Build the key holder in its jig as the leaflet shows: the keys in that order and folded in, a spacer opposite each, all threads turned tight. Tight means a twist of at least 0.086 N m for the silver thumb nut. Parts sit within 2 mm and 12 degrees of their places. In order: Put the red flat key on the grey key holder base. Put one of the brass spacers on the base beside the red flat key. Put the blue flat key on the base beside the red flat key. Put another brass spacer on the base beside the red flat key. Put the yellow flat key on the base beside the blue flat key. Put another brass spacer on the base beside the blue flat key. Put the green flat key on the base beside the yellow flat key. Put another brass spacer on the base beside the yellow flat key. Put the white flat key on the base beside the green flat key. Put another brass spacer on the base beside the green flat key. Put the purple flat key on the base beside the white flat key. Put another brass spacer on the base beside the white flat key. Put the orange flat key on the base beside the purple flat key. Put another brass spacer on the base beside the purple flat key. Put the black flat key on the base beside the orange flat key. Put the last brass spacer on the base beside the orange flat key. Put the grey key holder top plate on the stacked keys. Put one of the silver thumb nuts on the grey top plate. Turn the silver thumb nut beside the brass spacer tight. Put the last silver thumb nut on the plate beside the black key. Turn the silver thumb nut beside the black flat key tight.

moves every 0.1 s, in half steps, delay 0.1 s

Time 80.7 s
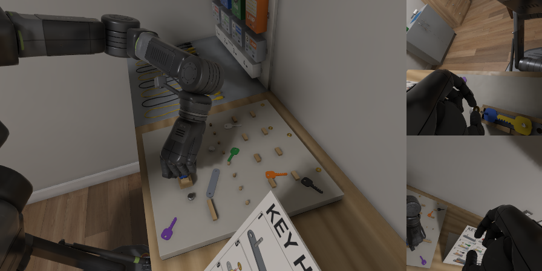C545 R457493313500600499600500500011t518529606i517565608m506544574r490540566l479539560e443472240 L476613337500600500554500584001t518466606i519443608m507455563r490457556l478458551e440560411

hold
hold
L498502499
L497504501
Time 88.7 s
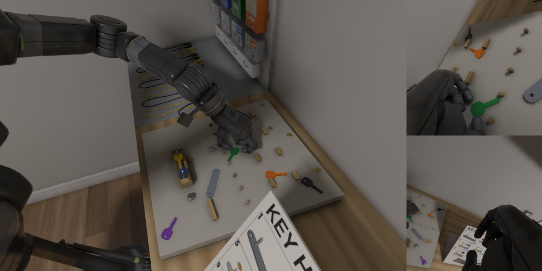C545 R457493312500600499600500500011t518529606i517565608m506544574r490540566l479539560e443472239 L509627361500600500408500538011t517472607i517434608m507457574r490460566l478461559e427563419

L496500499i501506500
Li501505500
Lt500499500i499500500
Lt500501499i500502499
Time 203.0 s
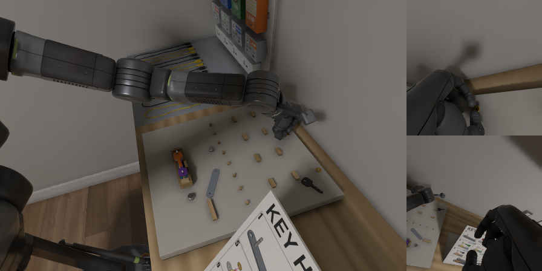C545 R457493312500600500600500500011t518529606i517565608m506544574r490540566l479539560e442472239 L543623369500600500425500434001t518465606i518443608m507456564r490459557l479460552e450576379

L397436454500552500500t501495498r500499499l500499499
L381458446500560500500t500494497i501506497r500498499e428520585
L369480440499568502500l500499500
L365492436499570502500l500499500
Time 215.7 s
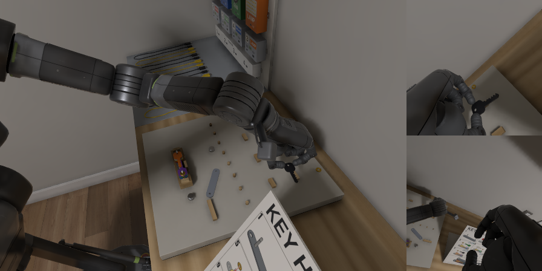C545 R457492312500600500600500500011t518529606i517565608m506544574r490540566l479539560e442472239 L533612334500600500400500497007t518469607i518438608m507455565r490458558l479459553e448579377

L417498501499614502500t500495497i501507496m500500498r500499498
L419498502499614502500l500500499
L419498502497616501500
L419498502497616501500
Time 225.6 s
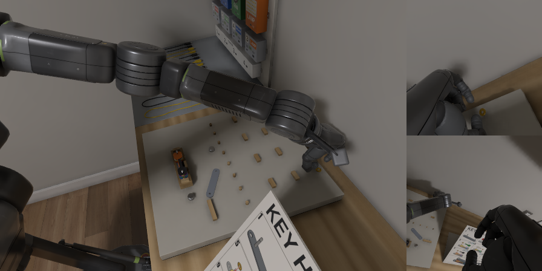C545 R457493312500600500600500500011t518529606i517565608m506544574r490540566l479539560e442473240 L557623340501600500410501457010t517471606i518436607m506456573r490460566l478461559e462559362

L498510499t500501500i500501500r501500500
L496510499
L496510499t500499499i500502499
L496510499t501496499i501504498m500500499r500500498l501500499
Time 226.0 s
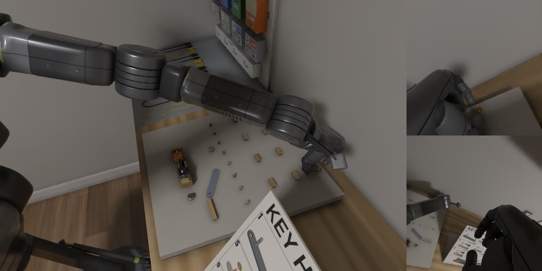C545 R457493312500600500600500500011t518529606i517565608m506544574r490540566l479539560e442473240 L557625340501600500410500457009t517471606i518437608m506457574r490460566l478461560e462560360

L498508499t500499500i500501500m499500500r499500500l501500500
L498506499t500500501i500499501
L498504499m500500501r500500501
hold
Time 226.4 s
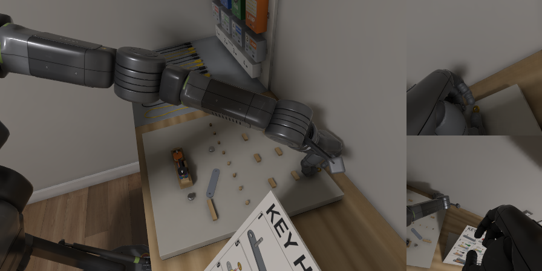C545 R457493312500600500600500500011t518529606i517565608m506544574r490540566l479539560e442473240 L556627340501600500410500457006t518469606i518438607m506457574r490460566l479461560e462561359

hold
hold
Li499499500
hold
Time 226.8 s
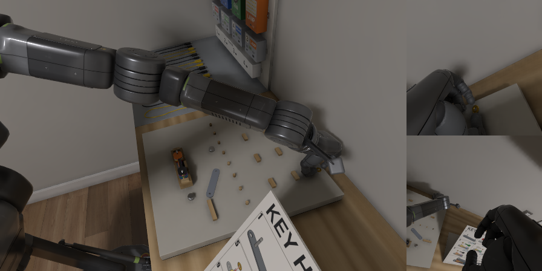C545 R457493312500600500600500500011t518529606i517565608m506544574r490540566l479539560e442473240 L556628340501600500410501457007t517469606i518438608m506457574r490460566l479461560e462561358

Li499498500
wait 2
Lt500495500i500504501
hold
Li500505500
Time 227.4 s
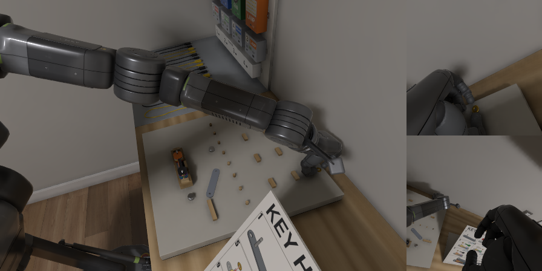C545 R457493312500600500600500500011t518529606i517565608m506544574r490540566l479539560e442473240 L557628340501600500410501457003t517466606i518439608m506457574r490460566l479461560e462561358

L496500499499500502500i501505500
Li501505500
L496500499t500499500i501505500
Lt500501499i500501499
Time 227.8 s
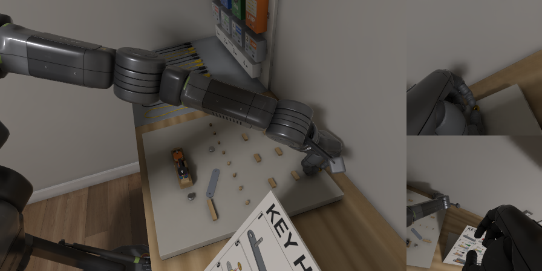C545 R457493312500600500600500500011t518529606i517565608m506544574r490540566l479539560e442473240 L557628340500600500410500457000t517465607i519442608m506457574r490460566l479461560e462561358

Lt500498497i500503497m500500497r500500498l500500498
Lt501496497i501504497r500500497
Lt501494497i501506498m500500497l501500497
Lm500500497r500500497
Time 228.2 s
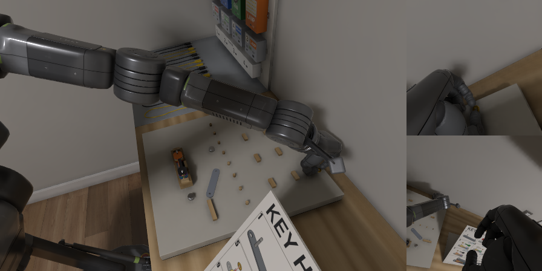C545 R457493312500600500600500500011t518529606i517565608m506544574r490540566l479539560e442473240 L556628340500600500410500457001t518465606i519443607m506457571r490460563l479461558e462561358

Lm500500497r500500497l501499497
Lm500500497r500500497
L496494499500502500500m500500497r500500497l500500498
L485480501500512500500i501506497m500500497r500500497l500500498
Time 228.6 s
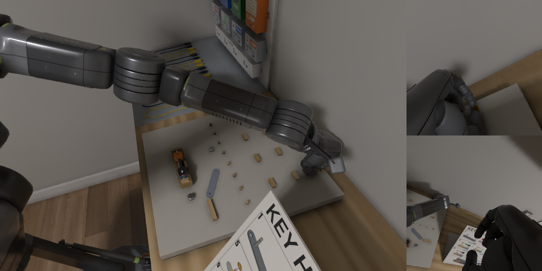C545 R457493312500600500600500500011t518529606i517565608m506544574r490540566l479539560e442473240 L556628340500600499410500457001t518465606i519443608m506456568r490460560l479460555e462561358

L469462504500526500500
L451450508500542500500m500500497r500499498l500499498
L433444509500554500500
L424442512500562500500
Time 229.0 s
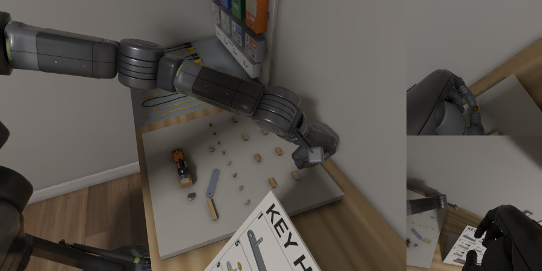C545 R457493312500600500600500500011t518529606i517565608m506544574r490540566l479539560e442473240 L550621341500600500403500475001t518465606i518443608m506456565r491459558l479460552e459562373

L409450513500578500500m500499499r499499499l500499499e451484629
L387468514499598502500
L370484516499612502500
L370492516499614502500r500498499e430474603
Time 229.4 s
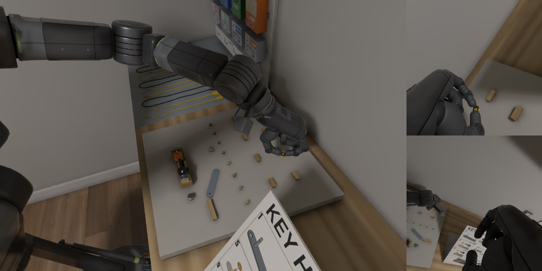C545 R457493312500600500600500500011t518529606i517565608m506544574r490540566l479539560e442473240 L528614344500600501408500539001t518465606i518443608m506456563r490458557l478459551e446560404

L376494516499610502500e441472579
L376496514499610502500
L373496513497610501500
L366496515497616501500
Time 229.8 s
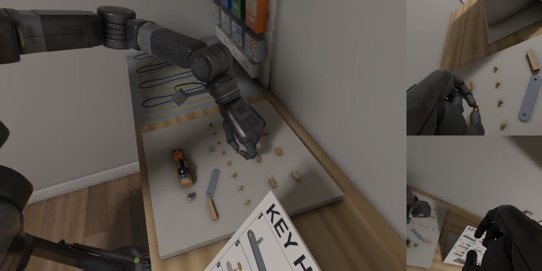C545 R457493313500600500600500500011t518529606i517565608m506544574r490540566l479539560e442473239 L505613347500600501456499590001t518465606i518443608m506456563r490457556l478459551e436556416

L363496516497620501500
L368496515499618502500
L376496514499610502500e490494509
L405496511499582502500
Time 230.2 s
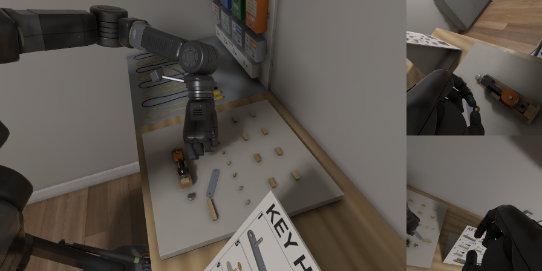C545 R457493313500600499600500500011t518529606i517565608m506544574r490540566l479539560e442473239 L480613351501600501530499595001t518465606i518443608m506456563r490457556l478459551e431556420

L436496507499556502500
L470498502499530502500
L487498500t501495498i501505497
Lt501497499i501503498
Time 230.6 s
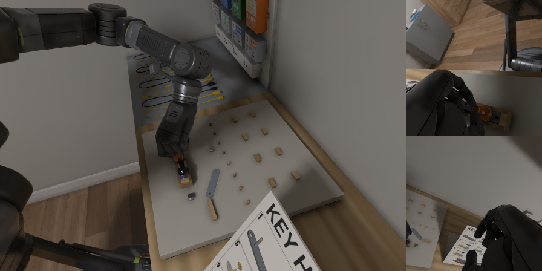C545 R457493312500600499600500500011t518529606i517565608m506544574r490540566l479539560e442473239 L471613352501600500554500584001t518465606i518443608m506456563r490457556l478459551e431556420

Lt500498499m500500501r500501501l500500501
Lm500500502r500501502l500501502
L500500500m500500503r500501503
L499502504
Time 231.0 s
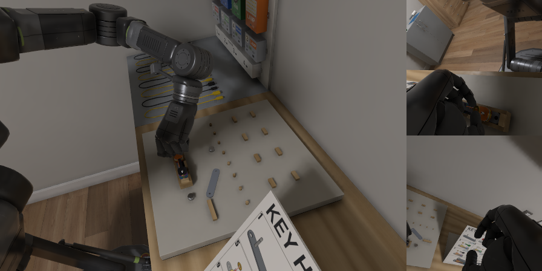C545 R457493313500600499600500500011t518529606i517565608m506544574r490540566l479539560e442473239 L471613352500600500554500584001t518466606i519443607m506456565r490458558l478459553e431556420

L500506506
L499508504
L499508502
L498508499
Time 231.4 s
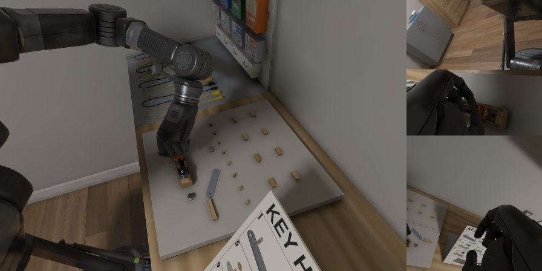C545 R457493313500600499600500500011t518529606i517565608m506544574r490540566l479539560e442473239 L471615353500600500554500584001t518466606i519443607m506455566r490458559l478460553e430556421

L499506497502500501500
L497504497508500496500
L497502497513500492500
L497502497517500489500
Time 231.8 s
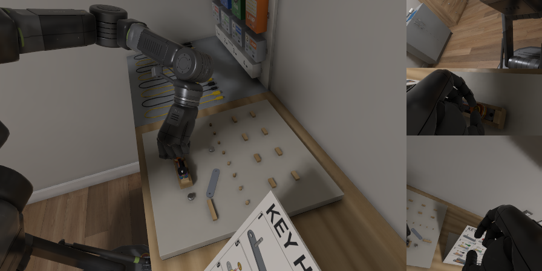C545 R457493312500600499600500500011t518529606i517565608m506544574r490540566l479539560e442473239 L471616353501600503554497584001t517466606i519443607m506455566r490458559l478460553e431557420

L497502497517500489500
L499502497511500491500
L499502497
L499502497
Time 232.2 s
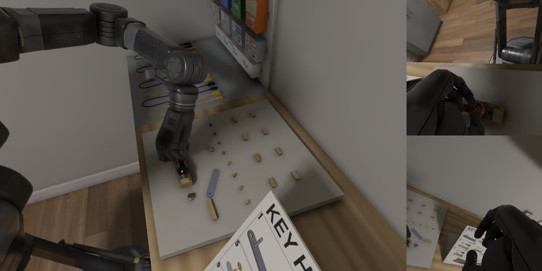C545 R457493312500600499600500500011t518529606i517565608m506544574r490540566l479539560e442473239 L472617353508599512553486583001t517466606i519443607m506455566r490458559l478460553e431556420

L499502497499500502500
L500502500489500509500
L500502500478500516500
L499502502478500514500
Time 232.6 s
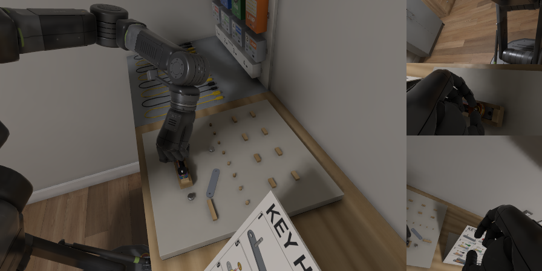C545 R457493312500600499600500500011t518529606i517565608m506544574r490540566l479539560e442473239 L471618353503600505554494584001t517466606i519443607m506455566r490458559l478460553e431557420

L500500500
hold
hold
hold
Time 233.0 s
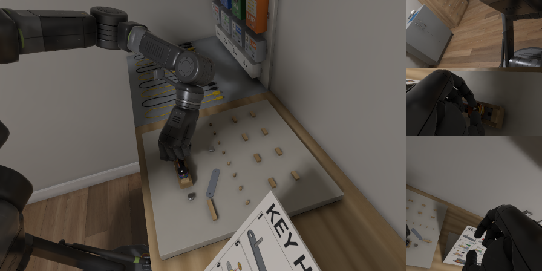C545 R457493313500600499600500500011t518529606i517565608m506544574r490540566l479539560e442473239 L471618353500600500554500584001t517466606i519443607m506455566r490458559l478460553e430558420

hold
hold
Lt501498499i500502499l501500501
Lt500499500i500501500l500500501
Lt500501500i500499500l500500499
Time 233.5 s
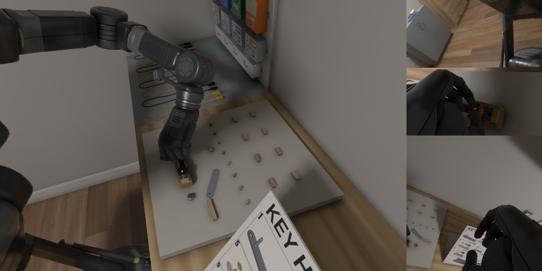C545 R457493312500600499600500500011t518529606i517565608m506544574r490540566l479539560e442473239 L471618353500600500554500584001t518466606i519443607m506455566r490458559l478460553e431558420

Lt500502500i500498500l500500499
Lt500503500i500497500
Li499495500m500501504r500501503l500500502
Lm500501505r500501505
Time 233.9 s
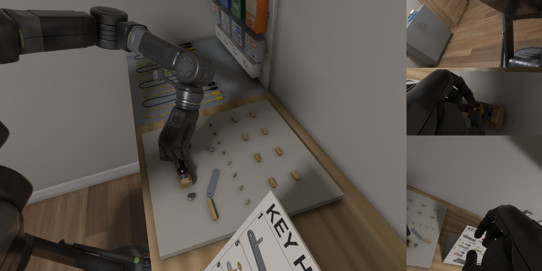C545 R457493312500600499600500500011t518529606i517565608m506544574r490540566l479539560e442473239 L471618353500600500554500584004t518468606i519441608m506455566r490458559l478460553e431558420

Lm500500506l501502503
L499494497m500500504r500501503l501502503
L499480497r500500502l501501503
L499464497500498500500r500500502
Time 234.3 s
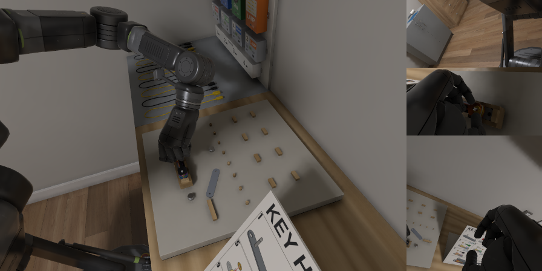C545 R457493313500600499600500500011t518529606i517565608m506544574r490540566l479539560e442473239 L471618353500600500554500584007t518469606i518437608m507456573r490460564l479462557e431557420

L504452495500488500500m500500501l500500502
L510452491500472500500
L519468483500448500500l500500501e483482518
L529486476501424498500e476484521
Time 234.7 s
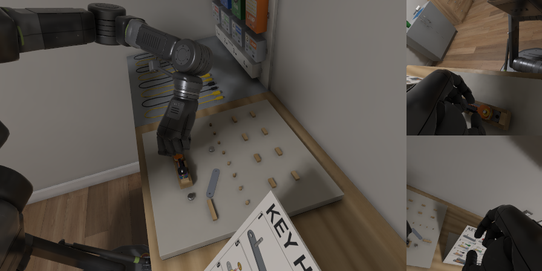C545 R457493312500600499600500500011t518529606i517565608m506544574r490540566l479539560e442473239 L472610352500600500547500588007t518469606i518437608m507457574r490459566l479462559e430555421

L536496470501408498500e474488521
L538498469501400498500e477490517
L538498469498400499500
L536498468499404497500
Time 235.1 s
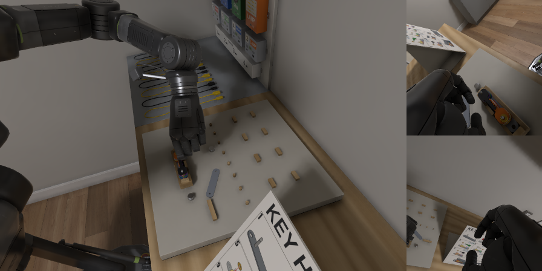C545 R457493313500600499600500500011t518529606i517565608m506544574r490540566l479539560e442473239 L479609348500600501493499600007t518469606i518437608m507457574r490459566l479461559e426553425

L536500468501404498500e497536490
L536502468501402498500e505560474
L538520469501402498500e514574460
L540542471499404497500
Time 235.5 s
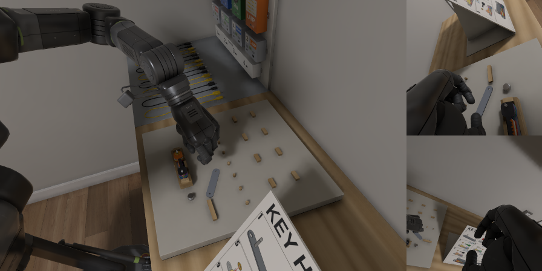C545 R457492312500600499600500500011t518529606i517565608m506544574r490540566l479539560e442473239 L487610342499600500429499570007t518469606i518437608m507457574r490459566l479461559e426561421

L532560475501422498500
L521558482501444498500
L510542489503468499500
hold
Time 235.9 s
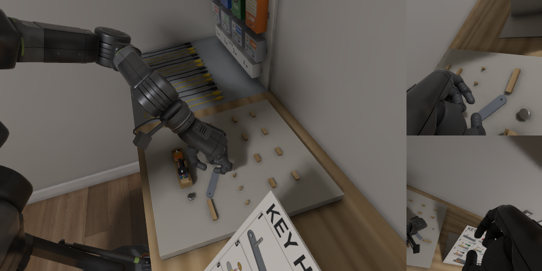C545 R457493312500600499600500500011t518529606i517565608m506544574r490540566l479539560e442473239 L492619338499600500406499533007t518469606i518437608m507457574r490459566l479461559e429571414

hold
L498498499501500498500
hold
hold
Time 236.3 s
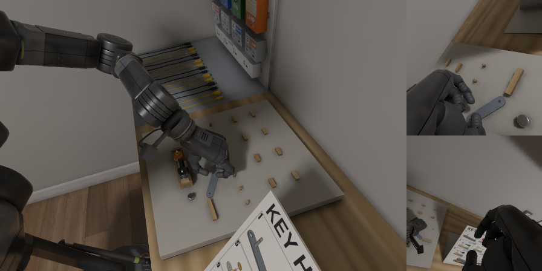C545 R457493313500600499600500500011t518529606i517565608m506544574r490540566l479539560e442473240 L493621337500600500404500527007t518469606i518437608m507457574r490459566l479461559e429573412

L499500497t500503500i500497500
L499504497
L499508497
L499510497
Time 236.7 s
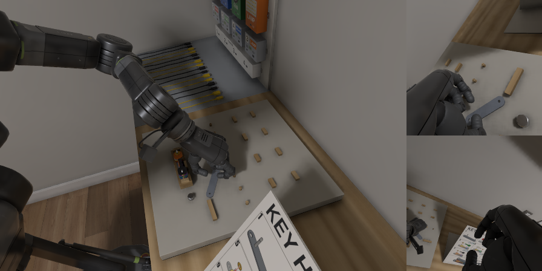C545 R457493312500600499600500500011t518529606i517565608m506544574r490540566l479539560e442473239 L493622337500600500404500527011t518471606i518434608m507457574r490459566l479461559e429573412

L499512497
L499512497
L499512497
L499510497
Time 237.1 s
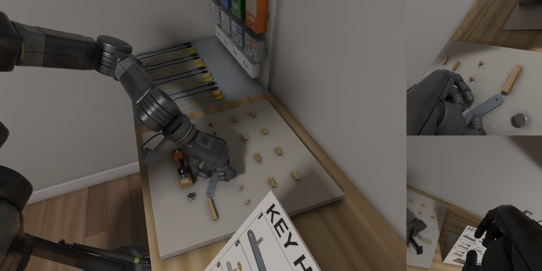C545 R457493313500600499600500500011t518529606i517565608m506544574r490540566l479539560e442473240 L493625337500600500404500527011t518472606i518434608m507457574r490459566l479461559e428574412

L498510499
L498510499
L499510497
L499508497
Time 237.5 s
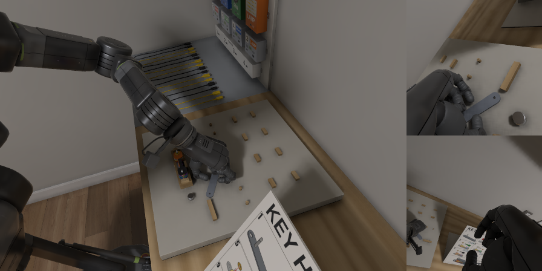C545 R457493313500600499600500500011t518529606i517565608m506544574r490540566l479539560e442473240 L493627338500600500404500527011t518472606i518434608m507457574r490459566l479461559e428575411

hold
hold
L499498497
Li499500501
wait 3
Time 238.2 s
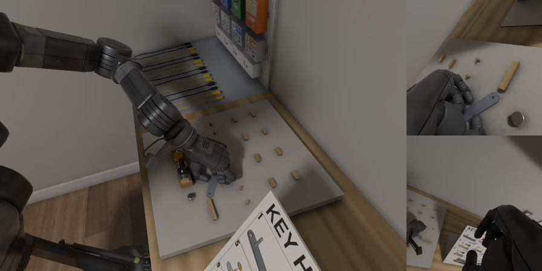C545 R457493313500600499600500500011t518529606i517565608m506544574r490540566l479539560e442473240 L493628337500600500404500527011t518472606i517435608m507457574r490459566l479461559e428576411

hold
Lt500496500i501504500
Lt500495500i501505500
hold
Li500505500
Lt500502500i500501500
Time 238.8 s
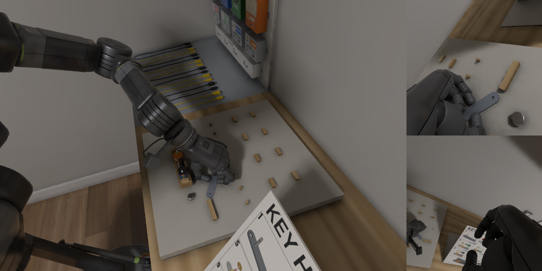C545 R457493313500600499600500500011t518529606i517565608m506544574r490540566l479539560e442473240 L493628337500600500404500527005t518468607i518438608m507457574r490459566l479461559e428576411

Lt500500498i500503498m500500499r500500499l500499499
L498500499t501497497i501504497m500500497r500500497l501499498
Lt500496498l501500497
L498500499i501505499m500500497r500500497l501500497
Lt500496498i501506498m500500497r500500497
